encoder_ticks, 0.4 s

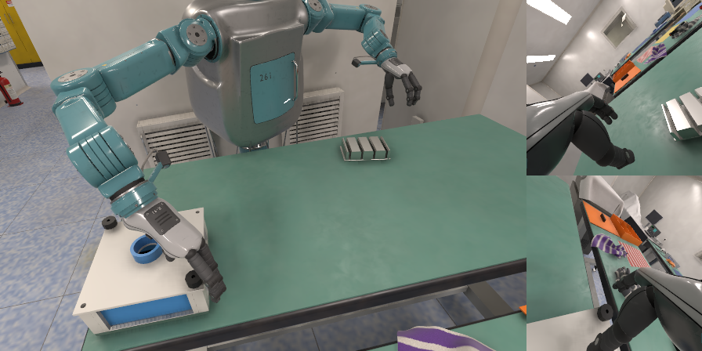R joints 38 81 -30 79 95 -52 -19, 505 -566 115, 1 1 -100, 99 15 1, 96, tips 15 -12 123, 23 101 126, 6 106 125. L joints 53 79 -61 139 26 -46 59, 461 239 132, 32 -11 -94, -88 33 -34, 61, tips 15 -9 125, 21 -85 125, 4 -85 125. Torso joints 263. Base. Camera 819 -666 503, -62 53 -57, 69 72 -8
2486,2973,1710,2945,3123,1454,1829,96,15,-12,123,23,101,126,6,106,125,2654,2948,1354,3632,2342,1527,2724,61,15,-9,125,21,-85,125,4,-85,125,263,0,0,2048

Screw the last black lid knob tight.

2486,2973,1711,2943,3125,1453,1826,69,15,9,125,23,92,126,6,90,125,2654,2948,1354,3632,2342,1527,2724,61,15,-9,125,21,-85,125,4,-85,125,263,0,0,2048
